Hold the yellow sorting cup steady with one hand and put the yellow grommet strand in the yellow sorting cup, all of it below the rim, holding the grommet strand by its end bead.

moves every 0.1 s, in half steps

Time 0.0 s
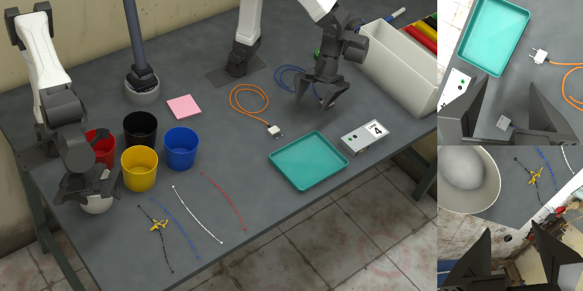C550 R466769426530590468595470504075 L594774518501588453426533559075

hold
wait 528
R508500500500494502500 L484498491499514494500
R516500501499488504500 L465496481498530487500
R529502500500478508500 L441492470496550479500
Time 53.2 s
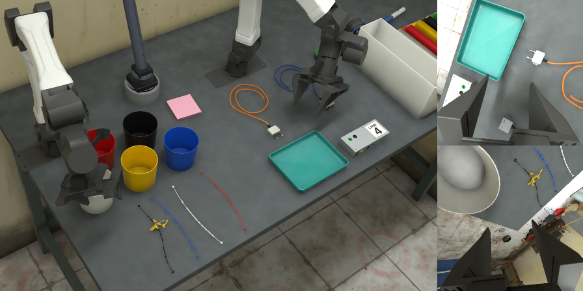C550 R467769426530590469595471508075 L591773516500588453434536566075

R539502500500472510495 L426490463493564472500
R551506498499464514500 L413486456494574468500
R557508499499458516489 L408484451495578464493
R561510502499454516500 L404480450493580464500
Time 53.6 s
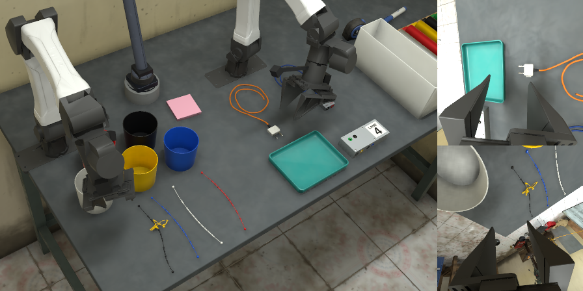C550 R475770426529592475594479528059 L576771508495587451474546585068

R563512502499452516489 L404476450491582464491
R562516504498452518500 L404474450491584464500
R561520502498452518489 L406474450491582462493
R558526504498452518500 L406476448493582464500
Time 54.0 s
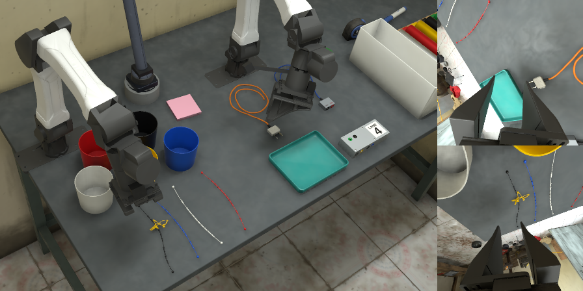C550 R486773427526595482583488554037 L560767498490586450526551582053

R558528504498454518489 L404480450495582464492
R554534505499454516500 L403482454495582464500
R550536504499454516489 L403482456495582464493
R542538502499458516500 L403484456495582464500
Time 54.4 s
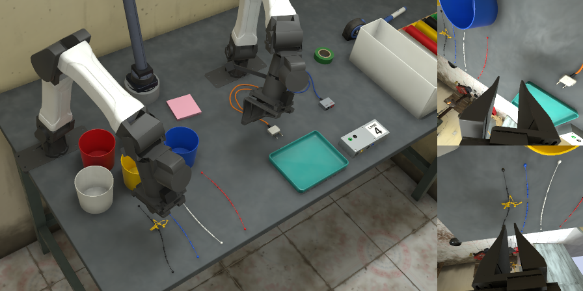C550 R495778428521597487567496574015 L544764489485587453570543557038

R536538501499462514500 L403486454495582464492
R528538502500472510500 L401490454495582464500
R520536502500480508500 L401492454495580466496
R515530499 L401498454495580466500
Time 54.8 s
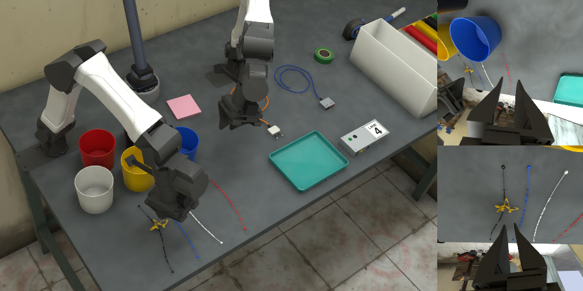C550 R499785428516598490554499584015 L527762480482589458595527516026

R513524496 L403504454495580464500
R509514496 L410514459497576467500
R507508497498498500500 L421522466498568471500
L440528474499554475500
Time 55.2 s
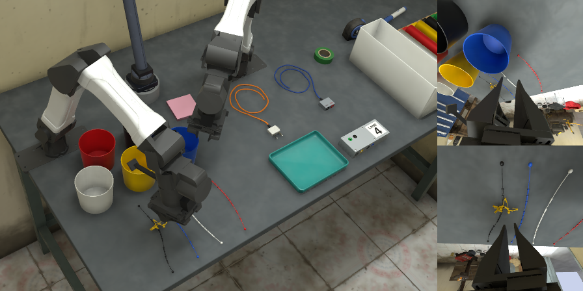C550 R500787428517598490554500584015 L513764473481591463596509474026

L461530482498540481500
L478522489498526487500
hold
hold
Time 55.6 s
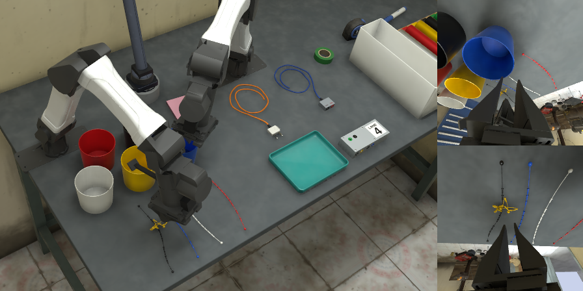C550 R500787428517598490554500584015 L509767471482592465592503460026

hold
L498502498500500500500
hold
hold
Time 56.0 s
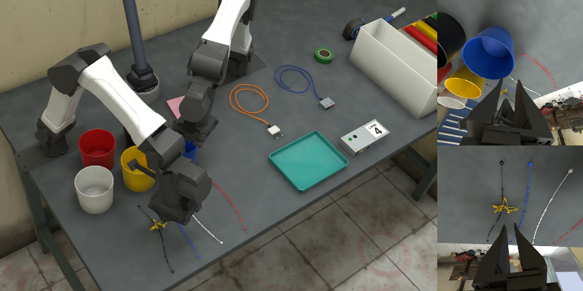C550 R500787428517598490554500584015 L509767471482592465592503460026

hold
hold
hold
hold
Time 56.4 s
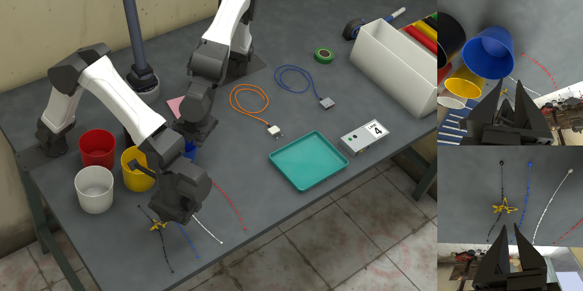C550 R500787428517598490554500584015 L509767471482592465592503460026

hold
hold
hold
hold
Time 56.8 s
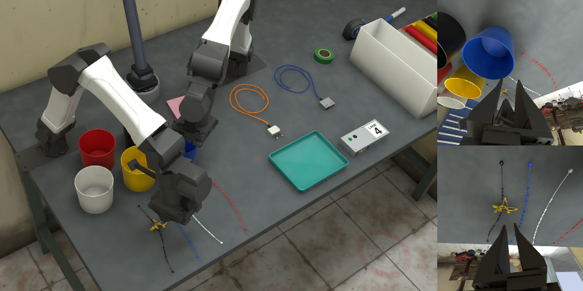C550 R500787428517598490554500584015 L509767471482592465592503460026

hold
hold
hold
hold
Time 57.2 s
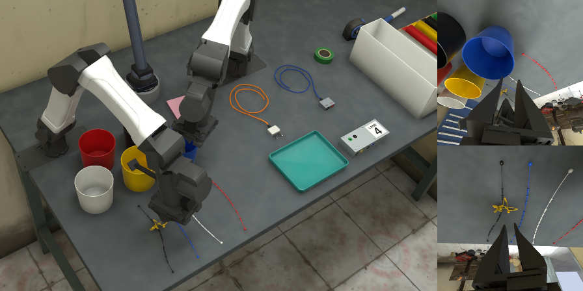C550 R500787428517598490554500584015 L509767471482592465592503460026

hold
hold
hold
hold
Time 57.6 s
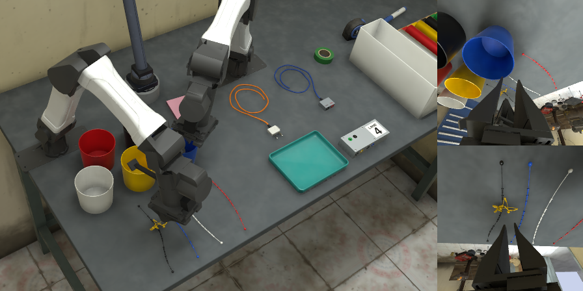C550 R500787428517598490554500584015 L509767471482592465592503460026

hold
hold
hold
hold
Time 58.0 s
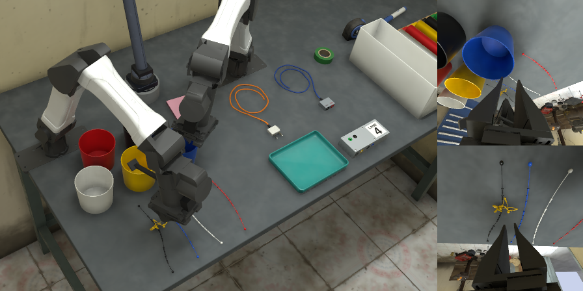C550 R500787428517598490554500584015 L509767471482592465592503460026

hold
hold
hold
hold
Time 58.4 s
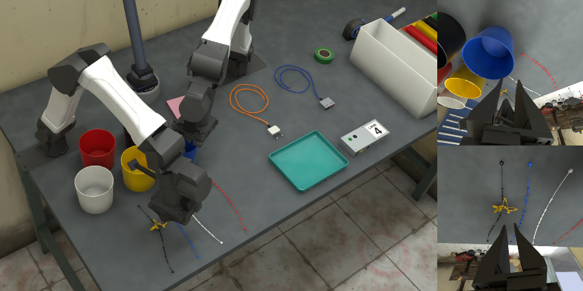C550 R500787428517598490554500584015 L509767471482592465592503460026

hold
hold
hold
hold
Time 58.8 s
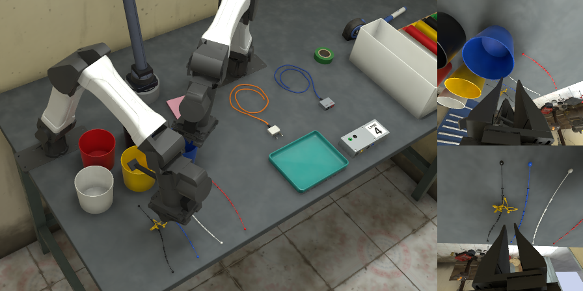C550 R500787428517598490554500584015 L509767471482592465592503460026

hold
hold
hold
hold
